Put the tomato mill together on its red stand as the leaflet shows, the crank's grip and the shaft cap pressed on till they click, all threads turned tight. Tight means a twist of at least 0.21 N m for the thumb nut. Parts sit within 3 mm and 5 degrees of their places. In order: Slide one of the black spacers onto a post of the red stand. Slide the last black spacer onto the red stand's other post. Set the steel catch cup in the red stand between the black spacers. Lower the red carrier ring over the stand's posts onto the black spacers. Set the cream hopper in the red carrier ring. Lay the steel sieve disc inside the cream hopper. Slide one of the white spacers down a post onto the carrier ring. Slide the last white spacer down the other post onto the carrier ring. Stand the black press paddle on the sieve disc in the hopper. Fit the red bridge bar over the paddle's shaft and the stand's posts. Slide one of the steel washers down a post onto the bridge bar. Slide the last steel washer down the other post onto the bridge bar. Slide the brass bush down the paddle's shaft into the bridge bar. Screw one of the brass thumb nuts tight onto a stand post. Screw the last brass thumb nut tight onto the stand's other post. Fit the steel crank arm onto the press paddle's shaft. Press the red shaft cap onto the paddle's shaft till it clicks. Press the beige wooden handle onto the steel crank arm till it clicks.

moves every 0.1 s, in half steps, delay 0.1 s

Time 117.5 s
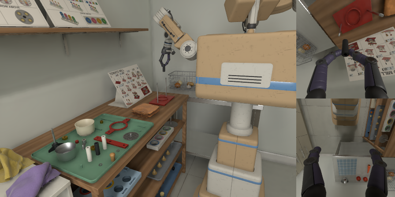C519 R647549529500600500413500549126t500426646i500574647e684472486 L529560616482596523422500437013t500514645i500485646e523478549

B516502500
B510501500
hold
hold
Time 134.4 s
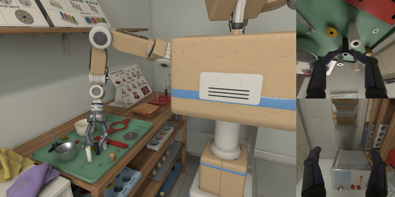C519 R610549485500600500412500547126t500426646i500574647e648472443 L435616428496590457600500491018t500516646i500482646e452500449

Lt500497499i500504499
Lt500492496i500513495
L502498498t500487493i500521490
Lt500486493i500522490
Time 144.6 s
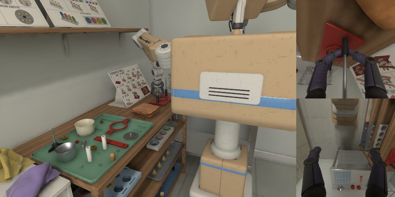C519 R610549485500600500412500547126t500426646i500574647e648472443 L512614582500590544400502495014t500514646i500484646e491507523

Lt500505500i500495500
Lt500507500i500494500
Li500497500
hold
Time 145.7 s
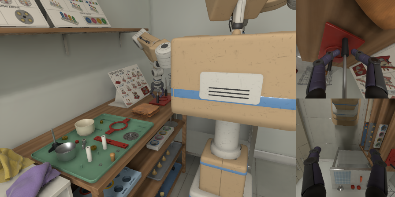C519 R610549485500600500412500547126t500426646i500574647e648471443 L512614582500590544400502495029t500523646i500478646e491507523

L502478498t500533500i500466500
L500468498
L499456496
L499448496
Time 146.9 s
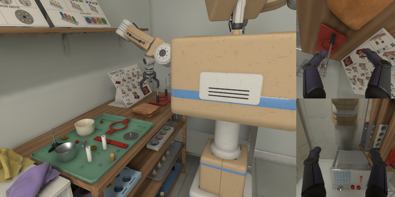C519 R609549485500600500412500547126t500426646i500574647e648472443 L497592567497590544401503486099t500558646i500442646e472495505

L427482418496460503500
L426484416494454501500
L424486414494450501500
L426488414496450501500e500466458
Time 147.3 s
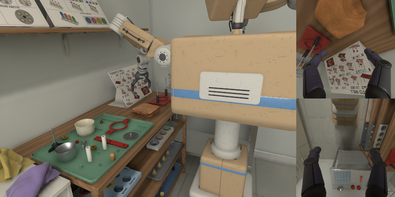C519 R610549485500600500412500547126t500426646i500574647e648471443 L481589551485591538409503458099t500558646i500442646e466489493

L428490412496452501500e503466455
L428492410496452499500e501470453
L430494410496452499500
L431494409496452499500
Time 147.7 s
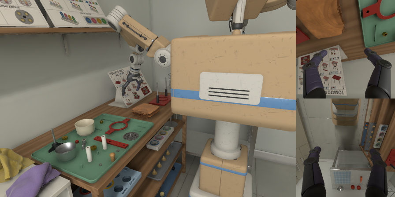C519 R610549485500600500412500547126t500426646i500574647e648472443 L465588533474592529430503429099t500558646i500442646e466482482

L434496411496452499500
L436498411495452497500
L438502410497452496500
L435502409498452498500
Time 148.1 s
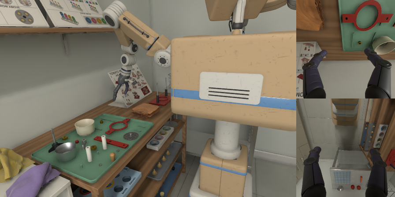C519 R610549485500600500412500547126t500426646i500574647e648472443 L451588514468593516458502409099t500558646i500442646e465478472

L437504406498454498500
L439504408497454496500
L441506408497452496500
L441508406500452498500
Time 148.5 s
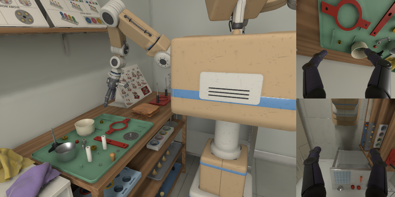C519 R610549485500600500412500547126t500426646i500574647e648472443 L437590495467594504492501400099t500558646i500442646e465478462

L443510406500454498500
L443510404499454496500
L445512403499452496500
L447516403499452496500
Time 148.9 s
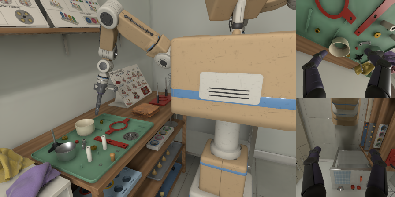C519 R610549485500600500412500547126t500426646i500574647e648472443 L425593475471595493526501403099t500558646i500442646e463479454

L449518405500452498500e488518498
L449518405502454498500e488516516
L448518401502458498500e482524503
L453520402500466498500
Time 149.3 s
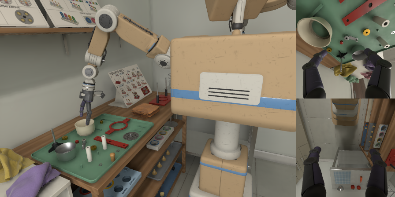C519 R610549485500600500412500547126t500426646i500574647e648472443 L414597455477596484557500418099t500558646i500442646e461483452

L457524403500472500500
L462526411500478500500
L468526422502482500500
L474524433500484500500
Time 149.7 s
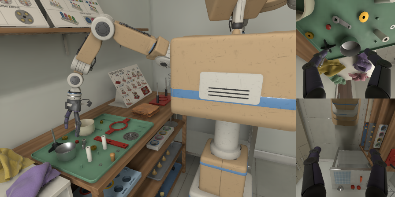C519 R610549485500600500412500547126t500426646i500574647e648472443 L405603436482597481572500431099t500558646i500442646e456492446

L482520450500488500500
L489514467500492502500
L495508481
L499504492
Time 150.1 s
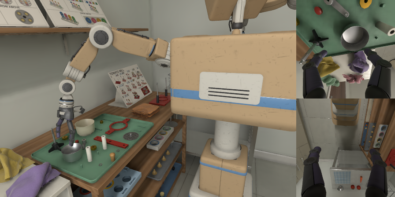C519 R609549485500600500412500547126t500426646i500574647e648472443 L401608426484597480577500437099t500558646i500442646e454499441

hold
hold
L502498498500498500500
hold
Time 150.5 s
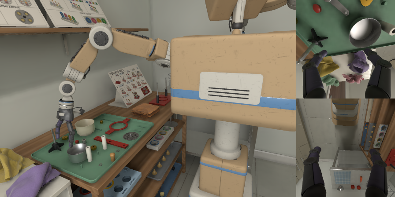C519 R610549485500600500412500547126t500426646i500574647e648472443 L400608426483597480577500437099t500558646i500442646e454500440

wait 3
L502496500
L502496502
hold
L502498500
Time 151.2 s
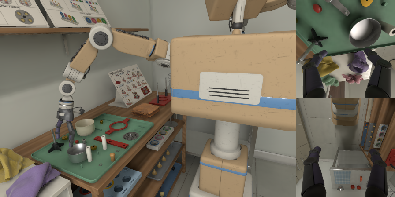C519 R610549485500600500412500547126t500426646i500574647e648472443 L400608426483597480578500437099t500558646i500442646e454500441

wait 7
L502486498
L502476498
L502472500
L502476500
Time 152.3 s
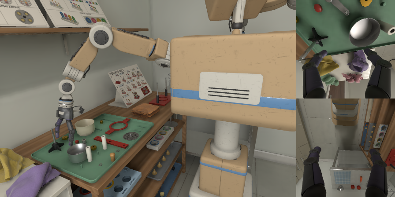C519 R609549485500600500412500547126t500426646i500574647e648472443 L400606426483597480578500437099t500558646i500442646e454499441

hold
L502492498
hold
hold
